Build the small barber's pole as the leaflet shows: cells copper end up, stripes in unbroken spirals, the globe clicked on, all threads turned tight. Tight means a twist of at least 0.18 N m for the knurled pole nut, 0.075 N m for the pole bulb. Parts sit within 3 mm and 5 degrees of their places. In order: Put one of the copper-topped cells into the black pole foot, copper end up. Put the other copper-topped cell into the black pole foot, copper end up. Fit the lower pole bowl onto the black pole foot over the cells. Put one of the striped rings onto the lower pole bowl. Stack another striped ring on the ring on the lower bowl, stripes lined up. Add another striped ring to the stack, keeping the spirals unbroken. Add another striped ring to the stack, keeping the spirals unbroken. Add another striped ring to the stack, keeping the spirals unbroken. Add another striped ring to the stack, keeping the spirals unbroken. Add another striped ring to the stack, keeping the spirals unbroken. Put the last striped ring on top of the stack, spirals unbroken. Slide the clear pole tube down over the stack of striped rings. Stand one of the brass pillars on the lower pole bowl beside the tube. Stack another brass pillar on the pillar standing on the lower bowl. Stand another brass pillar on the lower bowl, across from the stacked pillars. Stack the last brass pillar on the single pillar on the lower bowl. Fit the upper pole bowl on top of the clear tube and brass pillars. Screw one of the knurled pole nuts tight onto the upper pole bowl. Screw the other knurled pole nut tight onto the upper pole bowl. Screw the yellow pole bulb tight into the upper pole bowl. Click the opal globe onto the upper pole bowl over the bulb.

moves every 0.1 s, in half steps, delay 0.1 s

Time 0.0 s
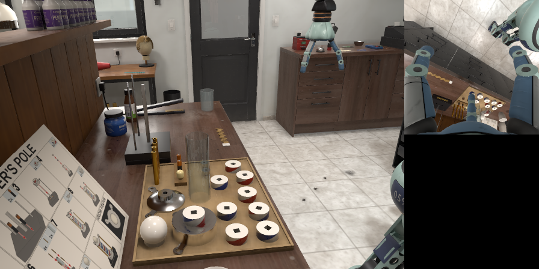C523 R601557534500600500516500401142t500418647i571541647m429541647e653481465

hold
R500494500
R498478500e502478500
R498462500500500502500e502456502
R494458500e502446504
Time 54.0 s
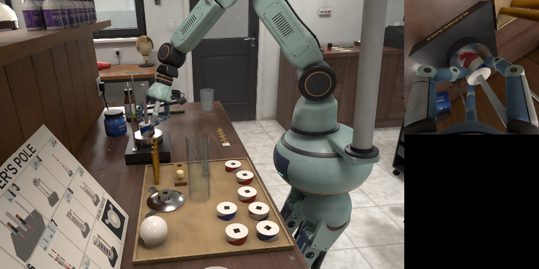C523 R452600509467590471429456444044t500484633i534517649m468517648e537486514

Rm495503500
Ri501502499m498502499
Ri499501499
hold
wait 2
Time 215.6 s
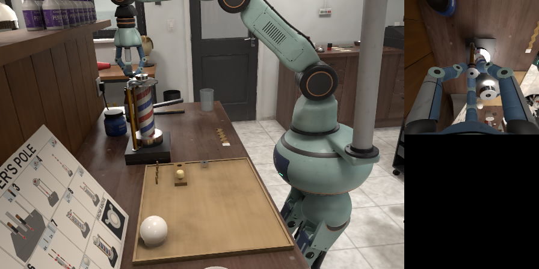C523 R437556522499600502591501459020t500482646i516509646m484509646e524497512

Rt500508496i489494494
Rt500509496i489493494
R500502500500508500500t500511495i487492493m513494493
R500502500500548500500i486492493m514493493
R500502500498592498500
R500502500498614498500i486494493m512493493
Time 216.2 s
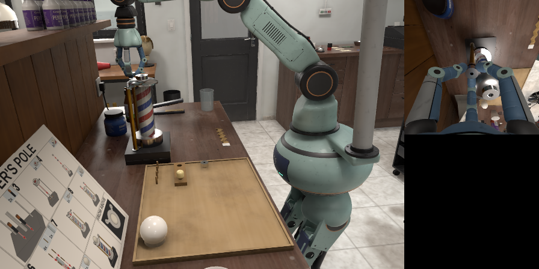C523 R437556522500600502584502445019t500482646i516508646m485509646e524497512

R500500500500616500500m512492494
R502500500500618500500
R502502500498618500500
R500502500498618500500
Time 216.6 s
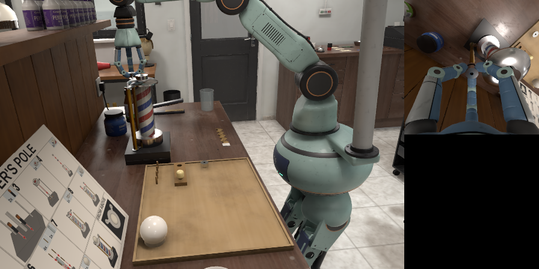C523 R437556522501600501513501401019t500482646i516508646m485509646e523498512

R500500500498618500500t500510496i486495494
R500502500498618500500m512492494
R500502500498616500500i486496494
R500502500498616500500i486495493
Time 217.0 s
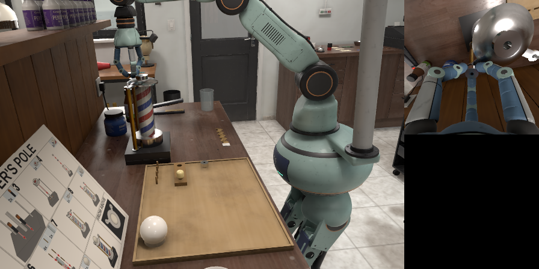C523 R437557522501600499430500428019t500482646i516508646m485509646e523498513

R500502500498618500500
R500502500498616500500
R500502500498616500500
R500502500498616500500
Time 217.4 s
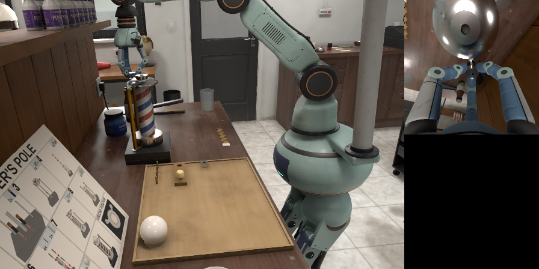C523 R437557521500600498400500509019t500483646i515509646m485509646e524497513

R500502500498618500500
R500502500498618500500
R500502500498616500500
R500502500498616500500
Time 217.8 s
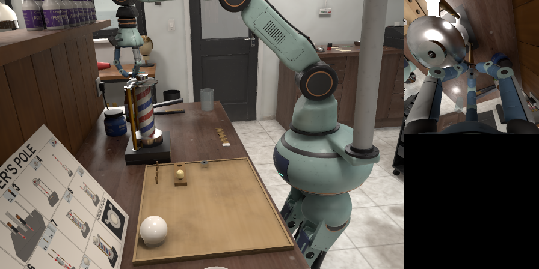C523 R437557521498600498444500583019t500483646i516509646m485509646e525496513

R500502500498616500500
R500502500498616500500
R500502500498618498500
R500502500500618498500i485495493m511491493
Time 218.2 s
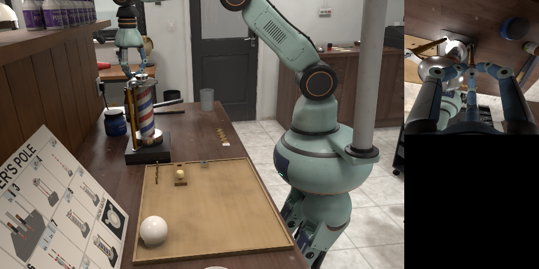C523 R437557521497600500529501596019t500483646i516509646m485509646e526495512

R500502500500616500500
R500502500500616500500
R500500500498608500500
R500502500500568500500
